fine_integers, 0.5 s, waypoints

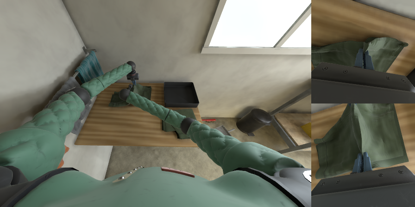R 780 225 873, 57 0 -82, -1 -100 0, 5. L 972 224 870, 0 0 -100, -1 -100 0, 4. Base. Head 0 52. Camera 143 4 1606, 61 0 -79, 0 -100 0
77965,22499,87306,29953,-214,9462,455,97196,22434,86967,-31406,171,46,405,0,0,0,3,9010

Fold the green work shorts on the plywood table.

77622,19798,90473,30139,914,9480,0,96904,20764,90051,-31408,-1107,1,591,15,-20,-2,12,9006
